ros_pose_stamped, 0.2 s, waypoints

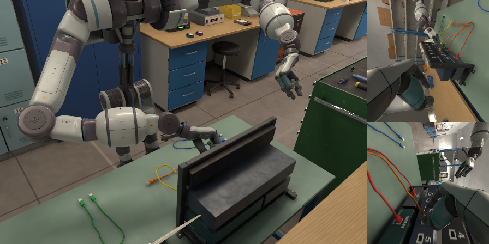R 630 10 942, 78 12 -62, -7 99 11, 3, tips 22 41 153, 26 74 156, 9 55 79. L 667 401 1123, 76 -4 -64, 0 100 -6, 12, tips 21 -35 153, 23 -81 155, 9 -54 93. Base. Camera 1205 -675 1710, -63 54 -57, 63 78 4
right_pose: {position: {x: 0.6300, y: 0.0102, z: 0.9416}, orientation: {x: -0.005, y: 0.899, z: 0.065, w: 0.433}}
right_gripper: {position: 0.0026}
right_thumb: {thumb_x: 0.0216, thumb_y: 0.0415, thumb_z: 0.1531}
right_index: {index_x: 0.0259, index_y: 0.0735, index_z: 0.1558}
right_middle: {middle_x: 0.0091, middle_y: 0.0553, middle_z: 0.0787}
left_pose: {position: {x: 0.6665, y: 0.4005, z: 1.1227}, orientation: {x: -0.013, y: 0.907, z: -0.025, w: 0.421}}
left_gripper: {position: 0.0123}
left_thumb: {thumb_x: 0.0214, thumb_y: -0.0349, thumb_z: 0.1528}
left_index: {index_x: 0.0233, index_y: -0.0812, index_z: 0.1546}
left_middle: {middle_x: 0.0089, middle_y: -0.0539, middle_z: 0.0930}
base: {forward: 0.0000, left: 0.0000, turn_left: 0.000}

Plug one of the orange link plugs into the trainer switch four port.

right_pose: {position: {x: 0.5919, y: -0.0011, z: 0.9531}, orientation: {x: 0.043, y: 0.897, z: 0.039, w: 0.437}}
right_gripper: {position: 0.0115}
right_thumb: {thumb_x: 0.0216, thumb_y: 0.0343, thumb_z: 0.1531}
right_index: {index_x: 0.0243, index_y: 0.0812, index_z: 0.1553}
right_middle: {middle_x: 0.0091, middle_y: 0.0543, middle_z: 0.0847}
left_pose: {position: {x: 0.6656, y: 0.4002, z: 1.1229}, orientation: {x: -0.013, y: 0.907, z: -0.025, w: 0.421}}
left_gripper: {position: 0.0121}
left_thumb: {thumb_x: 0.0215, thumb_y: -0.0350, thumb_z: 0.1528}
left_index: {index_x: 0.0237, index_y: -0.0818, index_z: 0.1546}
left_middle: {middle_x: 0.0089, middle_y: -0.0539, middle_z: 0.0932}
base: {forward: 0.0002, left: 0.0000, turn_left: 0.000}
